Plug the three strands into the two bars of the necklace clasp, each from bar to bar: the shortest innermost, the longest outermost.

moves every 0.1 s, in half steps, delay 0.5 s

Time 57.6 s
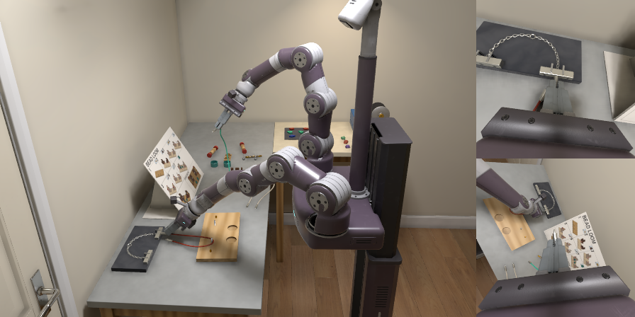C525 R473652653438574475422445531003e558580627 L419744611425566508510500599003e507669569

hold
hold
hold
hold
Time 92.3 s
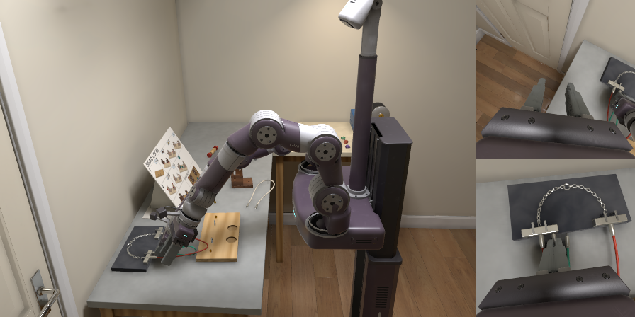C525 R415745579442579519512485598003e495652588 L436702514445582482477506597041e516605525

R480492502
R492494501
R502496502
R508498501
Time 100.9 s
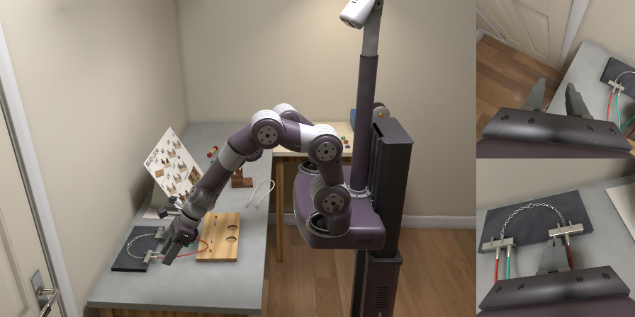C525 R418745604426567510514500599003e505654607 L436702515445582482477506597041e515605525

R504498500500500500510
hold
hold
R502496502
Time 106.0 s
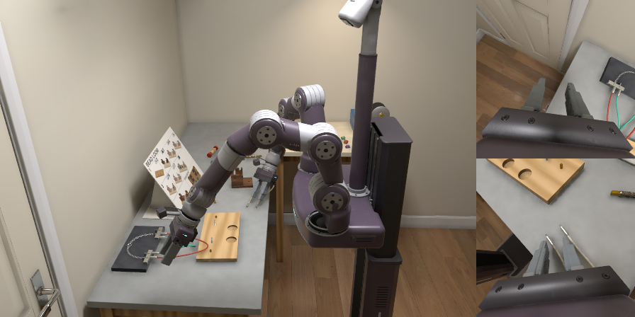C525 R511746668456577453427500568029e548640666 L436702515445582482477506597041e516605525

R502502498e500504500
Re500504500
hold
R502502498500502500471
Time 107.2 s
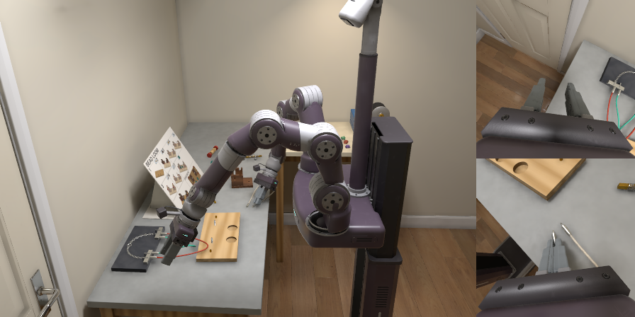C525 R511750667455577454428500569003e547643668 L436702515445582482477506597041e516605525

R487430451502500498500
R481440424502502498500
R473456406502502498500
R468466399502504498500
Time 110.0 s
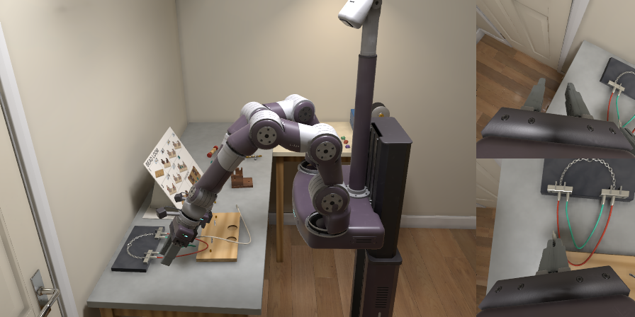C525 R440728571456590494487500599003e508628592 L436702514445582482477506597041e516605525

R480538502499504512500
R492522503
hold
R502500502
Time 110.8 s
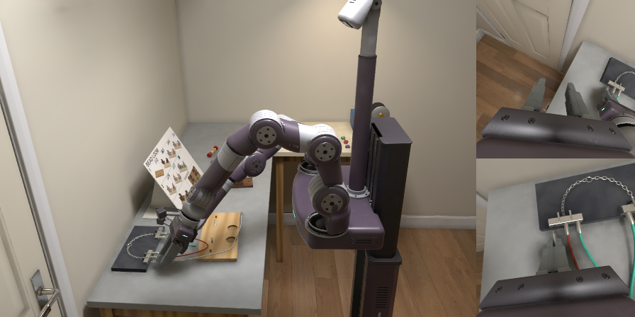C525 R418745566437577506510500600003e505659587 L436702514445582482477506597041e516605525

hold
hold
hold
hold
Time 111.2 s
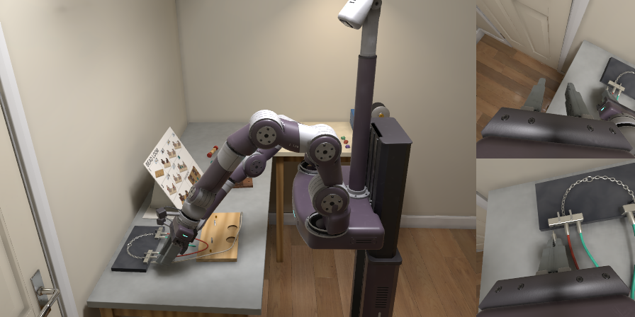C525 R419745566437577506510500600003e505660587 L436702514445582482477506597041e516605525

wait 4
R496498504500506496500
R492498505499512492500
R492496505
R492496503
R490496503500500504500
R488496501501500508500
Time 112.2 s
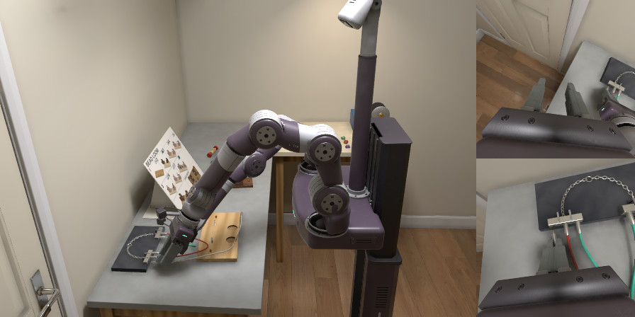C525 R419745566437578506510500599003e505659587 L436702514445582482477506597041e516605525

R486496501502500516500
R484494502502500522500
R480492502501500526500
R474492503501500526500
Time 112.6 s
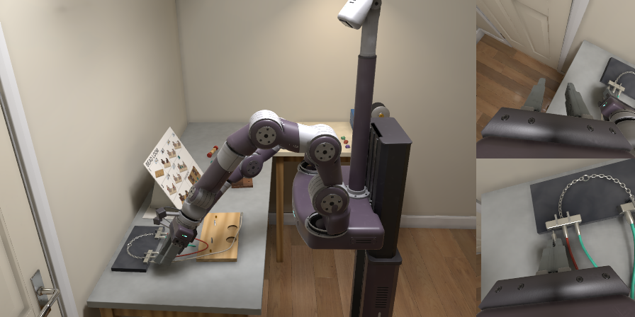C525 R416745567440580509515500599003e502660586 L436702514445582482477506597041e516605525

R468492501500500520500e502532502
R468494501501500512500e490516499 Le498500500
R468492501e486506499
Re490504501
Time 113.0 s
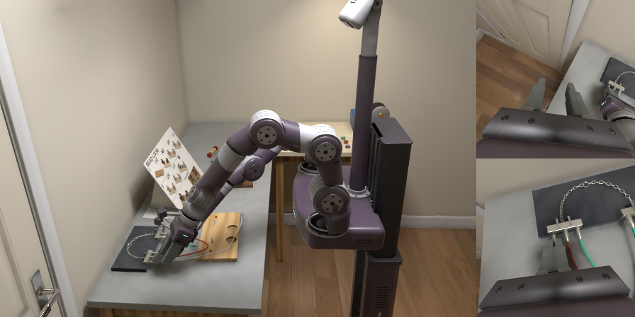C525 R415745567433573510515500599003e506666587 L436702514445582482477506597041e516605525

R478494502
R490494501
R500498502e510500503
R508500501e508496501
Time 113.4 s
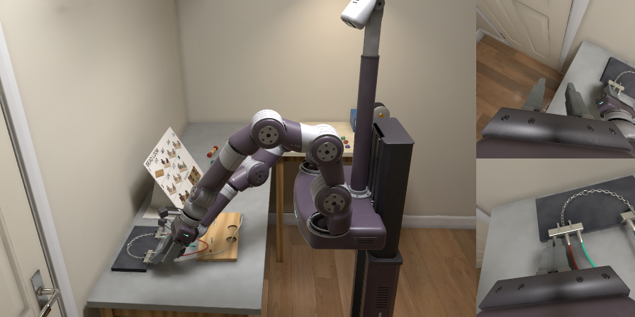C525 R413745567427567511515500599003e506668587 L437702514445582482477505597041e516605525

R506498501
hold
hold
hold
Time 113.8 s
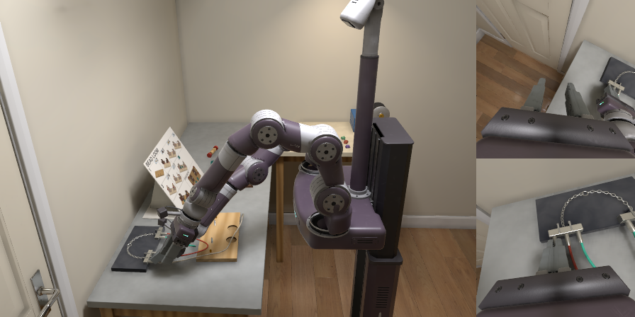C525 R414745567426567511515500599003e507667587 L436702514445582482477506597041e515605525

R502498502500500502510
hold
hold
hold
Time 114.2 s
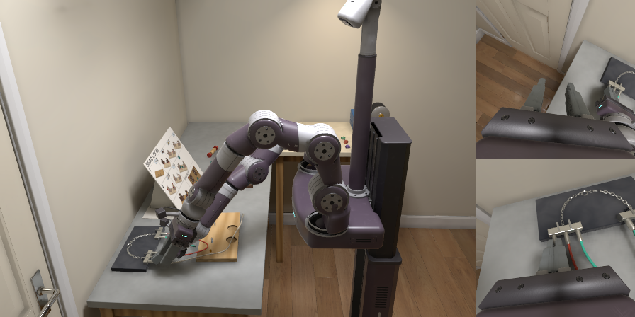C525 R414745567425566511515501599003e507666587 L435702514445582482477506597041e515605525

R502496502
hold
R504492502
R508478501
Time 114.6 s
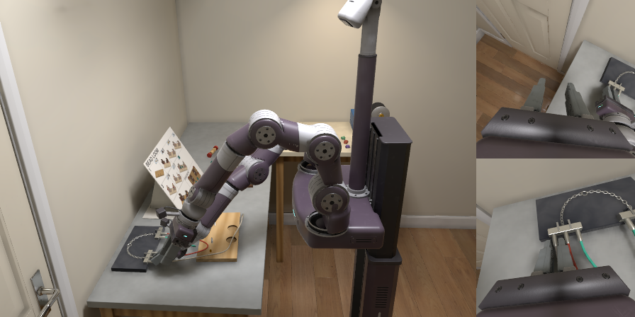C525 R414745567425565511515501599013e508667587 L436702514445582482477506597041e516605525

R514460503500502498500
R533446513498508496500
R559444528497518494500
R579454549499530490500
R589468566499540486500
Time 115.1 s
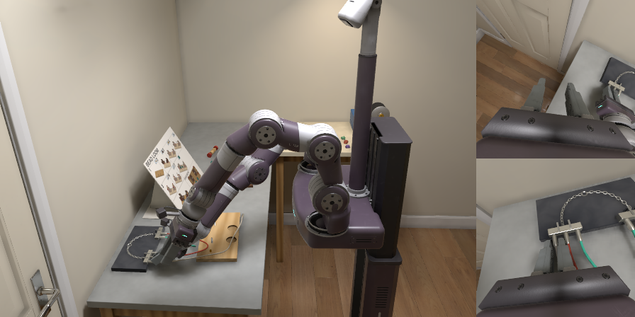C525 R415744567425565511515501599013e508665587 L436702514445582482477506597041e516605525

R592476573496546484500
R594480573494546482503
R594482573492546483500
R594484577492548485500
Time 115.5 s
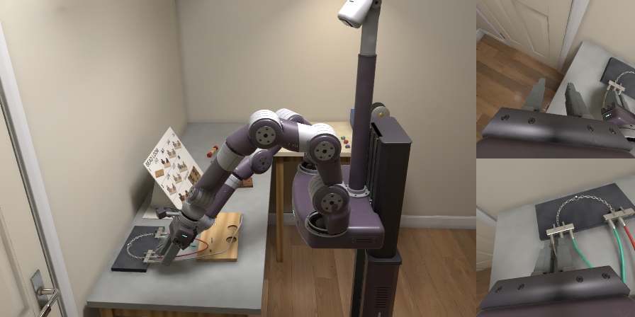C525 R421735569427567514521502598013e512654587 L436702514445582482477506597041e516605525

R592490579491548487500
R590494580491548487500
R586500582489548487500
R585506584489548487500
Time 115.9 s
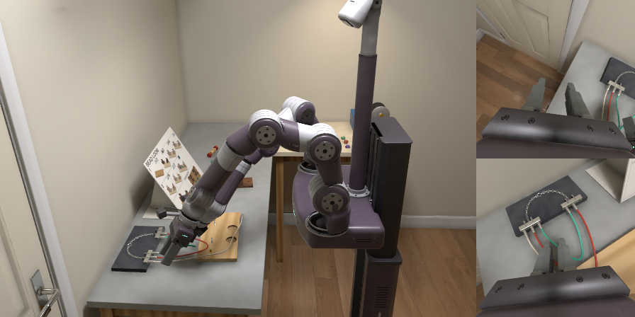C525 R442729584443575533551501586016e520637591 L436702514445582482477506597041e515605525

R581510587487546489500
R579514587487546491500
R579516587487546491500e504480544
R577518585485546493500
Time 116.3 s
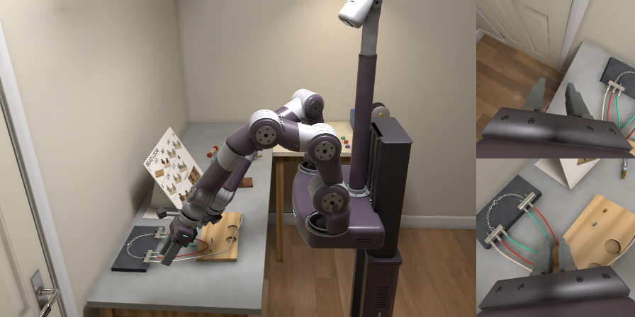C525 R458728598460581542573502568016e523630596 L436702514445582482477506597041e515605525

R575518585485546493500
R572520583485544495500
R562524576484540498500
R549530568484534498500
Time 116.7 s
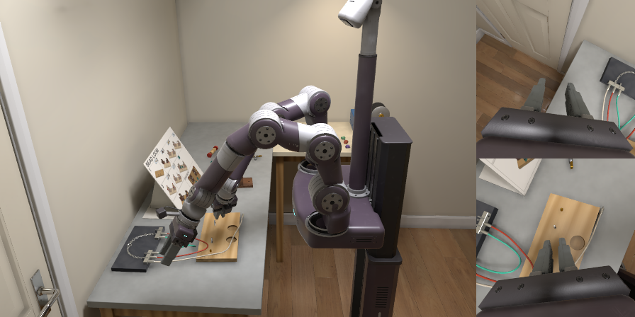C525 R476730617482589543593501538016e527624606 L436702515445582482477506597041e515605525

R529530551486524499500
R511526533490514501500
R504514516
R503504506
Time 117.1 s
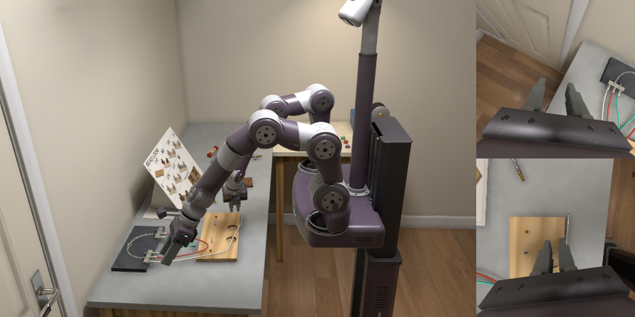C525 R490735634497593535600500507016e528622617 L436702515445582482477506597041e515605525

R502498500500500500500
R502498500
hold
hold
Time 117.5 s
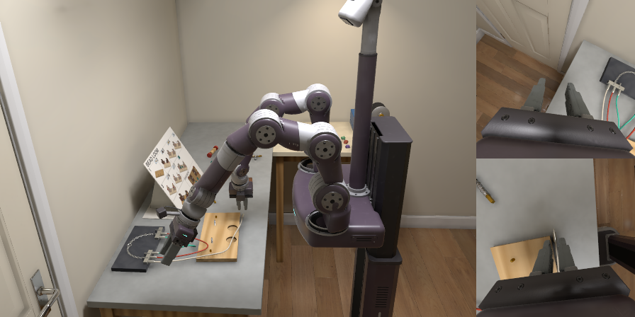C525 R495741644502596526600500492016e526624624 L436702515445582482477506597041e515605525

hold
hold
hold
R502498498
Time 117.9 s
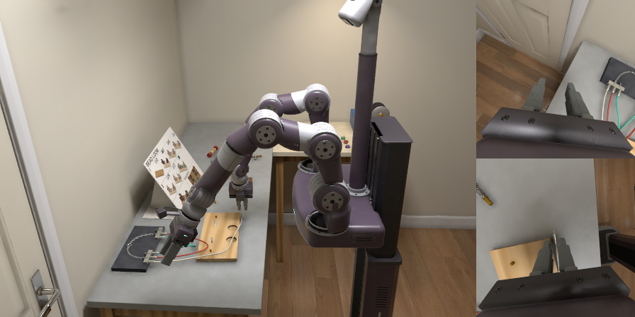C525 R495741644502596526600500492016e526624624 L436702515445582482477506597041e515605525

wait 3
R503506510494502501500
R504512520488502501500
R503518528482504502500
R503520532478506502500
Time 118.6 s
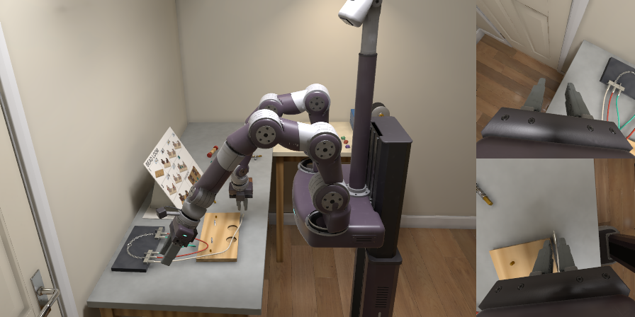C525 R495741644502596526600500492016e526624624 L436702515445582482477506597041e515605525

R503522526484504502500
R502524516492502501500
R502522504
R504518500
R502514498
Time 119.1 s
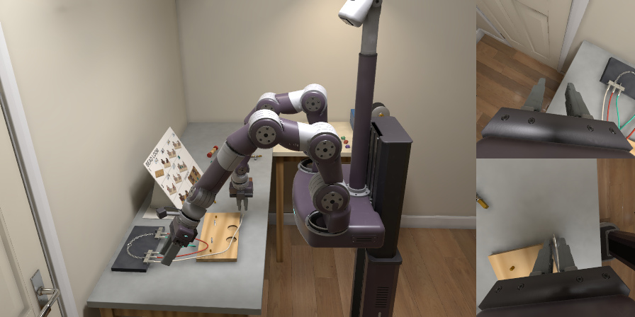C525 R495744648502599517599500490016e522624632 L436702515445582482477506597041e515605525

R500510500
R500506500
R502504500
R502502500
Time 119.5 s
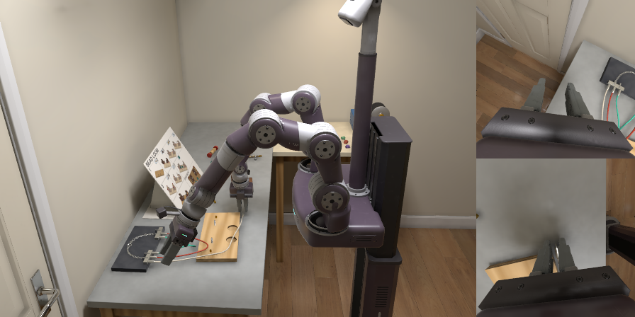C525 R495749651502599511599499488016e519628635 L436702515445582482477506597041e515605525

R502500500
hold
R502498500500500500492
hold
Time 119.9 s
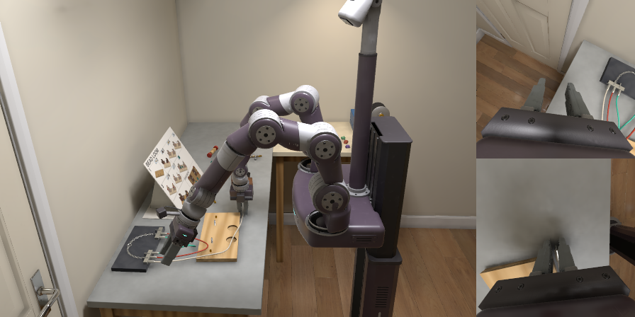C525 R495751651502599511599499488016e519630635 L436702515445582482477506597041e515605525

hold
hold
hold
hold
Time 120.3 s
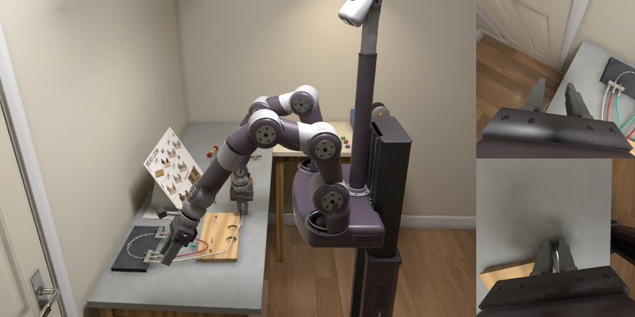C525 R495752651502599511599500488016e519630636 L436702515445582482477506597041e515605525

R508498501500502502500
R516496502502504502500
R527496505504506500500
R531496507506506499500
R535498509506508499500
R531500507506508499513
R520500504
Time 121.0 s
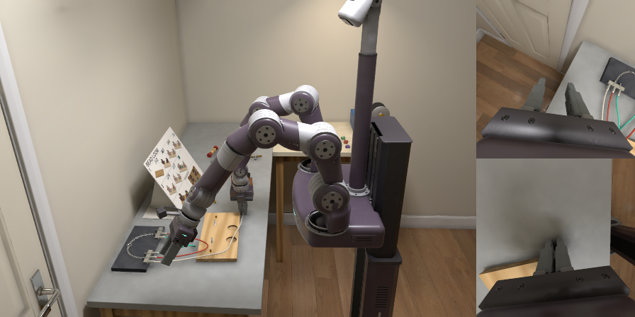C525 R496751651501599511599500487009e520629636 L436702515445582482477506597041e515605525

hold
hold
R500498500502500498500
R502490498508500497500
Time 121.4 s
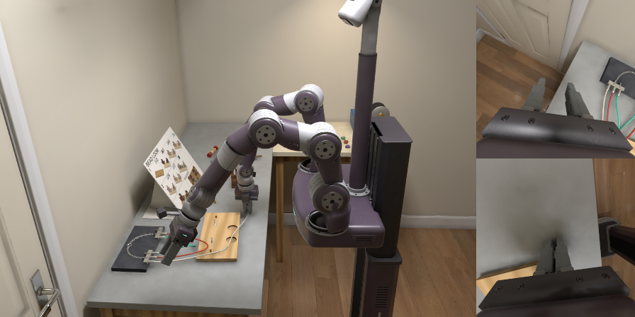C525 R502751653502599515598500482009e525630635 L436702515445582482477506597041e515605525

R501482494514500497500
R499476486524500496500
R498476478532500495500
R495480470536498495500
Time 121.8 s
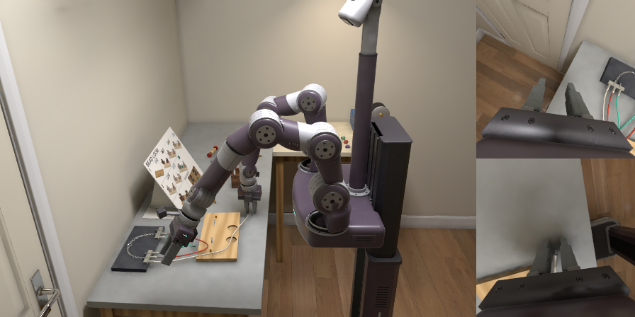C525 R504751653503599516598500481022e526630634 L436702515445582482477506597041e515605525

R495482466538498494500
R495484466536500495500
R497486470532500495500
R498488476524500498500
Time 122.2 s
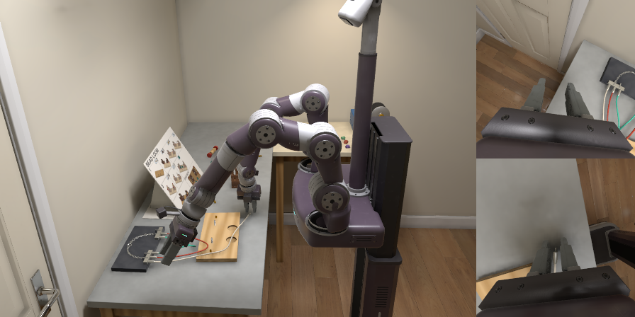C525 R504748651506596528598499481022e529630626 L436702515445582482477506597041e515605525

R498492484516500498500
hold
hold
R500498500500500500500
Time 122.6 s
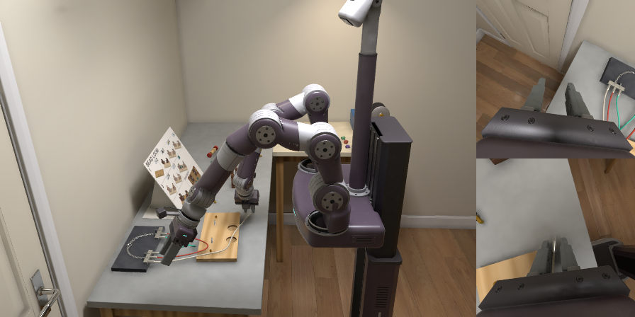C525 R502744644510585552598500482022e526633614 L436702515445582482477506597041e515605525

R502498500
hold
hold
hold
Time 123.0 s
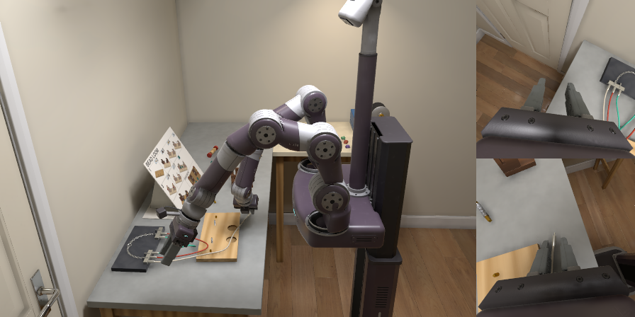C525 R502743641511579560598500482022e525635611 L436702515445582482477506597041e515605525

hold
hold
R500500502
hold
hold
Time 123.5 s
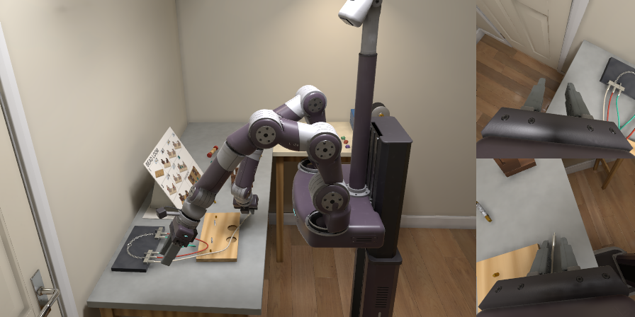C525 R502743641511579560598500482022e525635611 L436702515445582482477506597041e515605525

hold
R496504502496508500497
R493512507494516501496
R493522509494518501500
R495526509496514502500
R498520504
R500512502
R502506500
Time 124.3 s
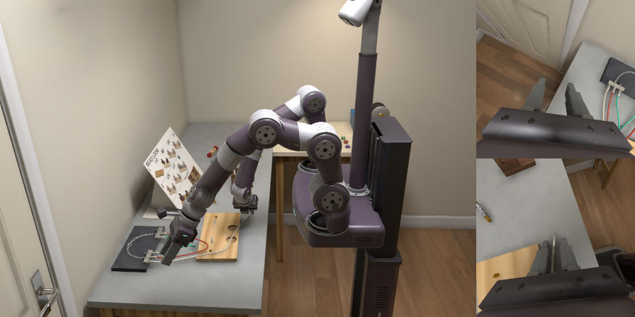C525 R501744641513580558598500478022e523636612 L436702515445582482477506597041e515605525

R502504500
R502502500
hold
hold
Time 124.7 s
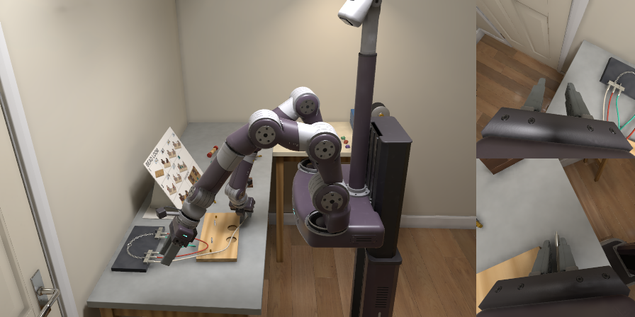C525 R500749643517582555595500470018e520640614 L436702515445582482477506597041e515605525

R502500500500500500482
hold
hold
hold
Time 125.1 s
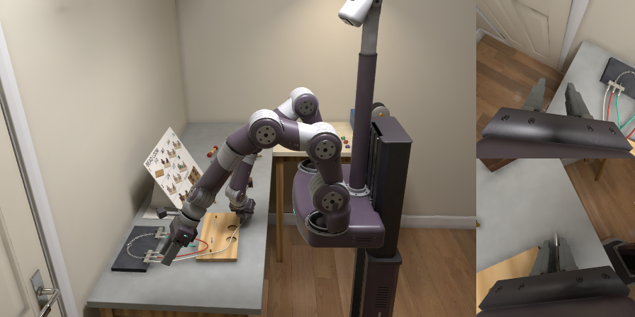C525 R500750643517582555595500470018e520640614 L436702515445582482477506597041e515605525

hold
hold
R502480500
R498458500500498500500
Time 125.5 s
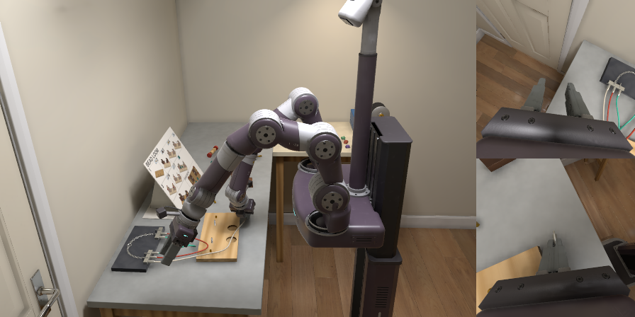C525 R500750643517582555595500470003e520641614 L436702515445582482477506597041e515605525

R486436499500490500500
R470424497502478498500
R451428493502464498500
R439442490504456500500
R431452489504452500500
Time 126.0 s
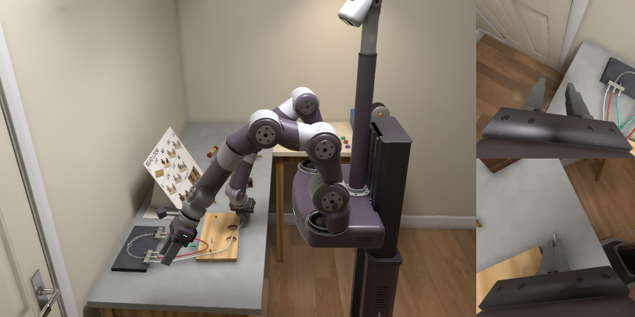C525 R500746643516582555596501471003e521637614 L436702515445582482477506597041e515605525

R428454487504450500500
R428460487504450502500
R430468483502450502500
R430478479502450502500
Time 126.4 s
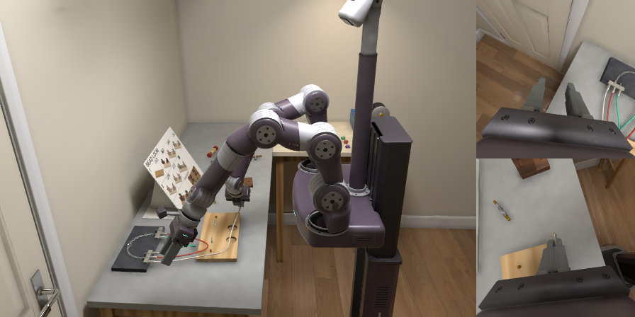C525 R490732641504581559600500493003e525627612 L436702515445582482477506597041e515605525

R429486477502448504500
R429496475502448504500
R429502473502450504500e474500499 Le500500500
R429510469502450504500
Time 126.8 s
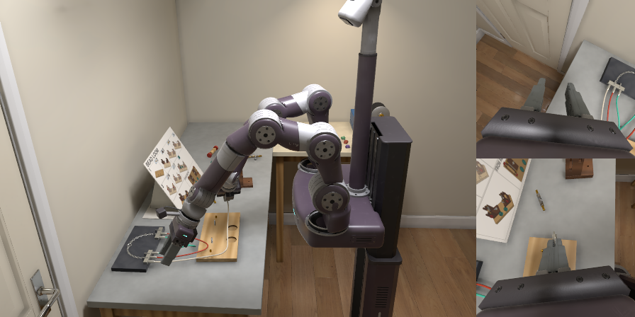C525 R475724639483579558596500529003e526623611 L436702515445582482477506597041e515605525

R430518467500450502500
R430524465500448504500
R430526465500448504500
R430530463500450504500
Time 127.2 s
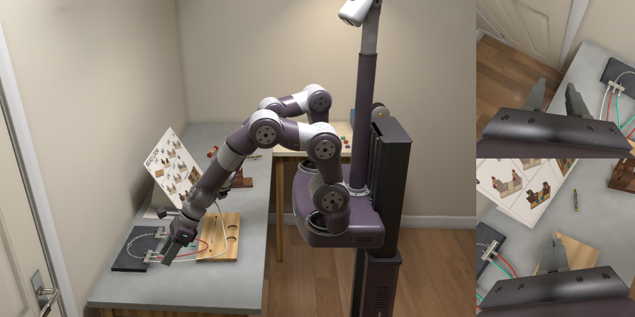C525 R460723634462577550579500561003e524623611 L436702515445582482477506597041e515605525

R430532461501450506500
R432534462499450506500
R438540466498454504500
R449546475498466502500
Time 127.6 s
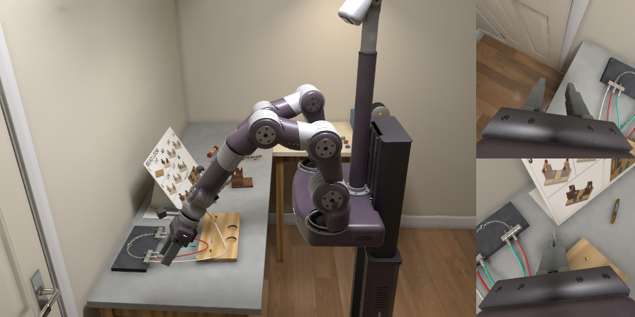C525 R445727626445576535553499585003e520629612 L436702515445582482477506597041e515605525

R462552484498478502500
R475548492498488502500
R488538499
R496520502
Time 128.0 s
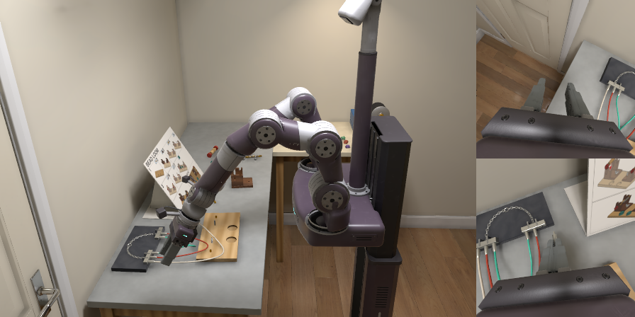C525 R430735619435575514521499598003e516641614 L436702515445582482477506597041e515605525

hold
hold
hold
hold
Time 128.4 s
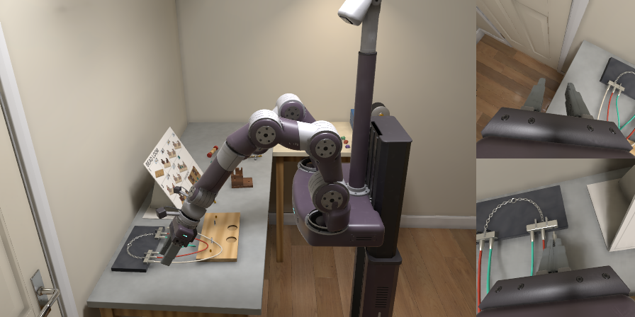C525 R424744617433574507510500599003e513651615 L436702515445582482477506597041e516605525

hold
hold
hold
hold
R502498500501500508500
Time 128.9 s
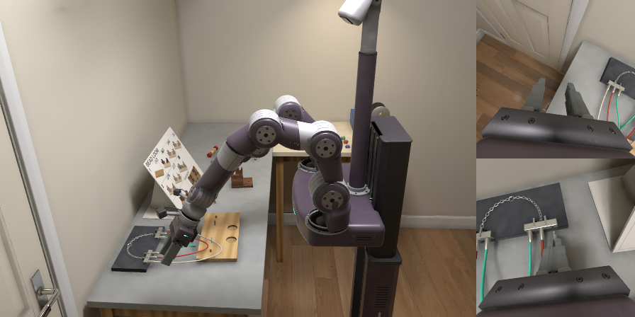C525 R424745617433574507510500599003e513654615 L436702515445582482477506597041e515605525

R500498498502502516500
R496496498501502514500e520528498 Le500500500
R492496501
R492498501
R494498503
R492498503
R488498501
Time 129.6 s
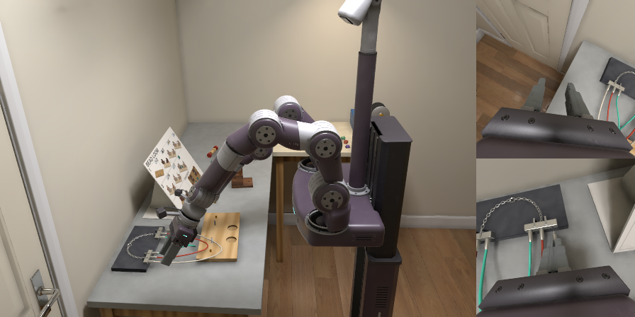C525 R424745617429570508511500599003e517659615 L436702515445582482477506597041e516605525

R482496502
R476494502
R466492503
R464494503
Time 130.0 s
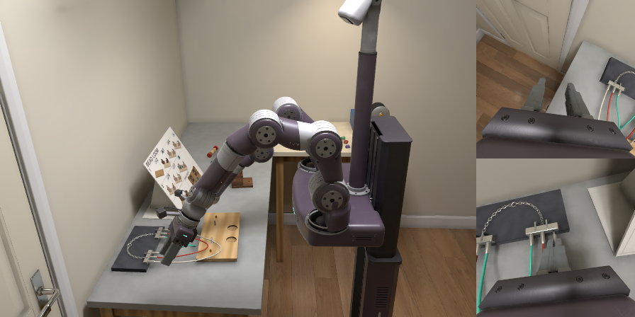C525 R422745617428569508511500599003e515659615 L436702515445582482477506597041e516605525

R464490503
R468490503
R478492502
R488494501
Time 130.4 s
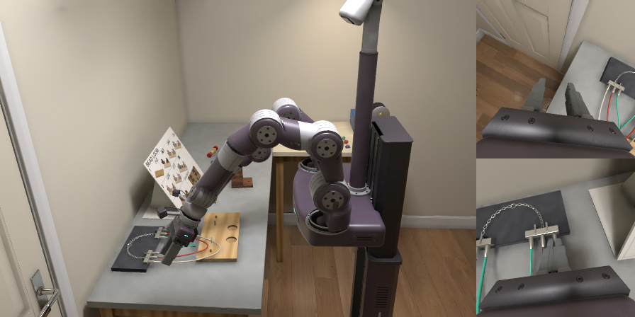C525 R419745617429570508511500599003e511658615 L436702515445582482477506597041e515605525

R500496500
R508498499
R508498499
hold
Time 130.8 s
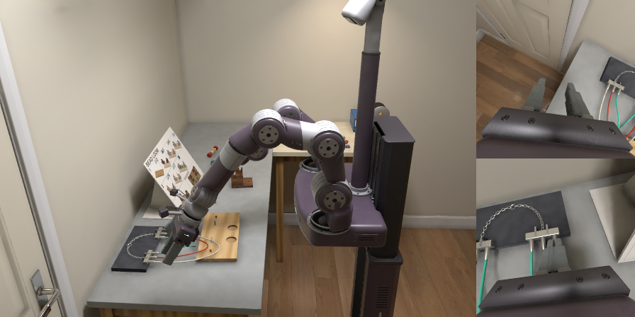C525 R419745617430571508511500599003e509657615 L437702514445582482477506597041e515605525

hold
hold
R504498502500500500510
hold
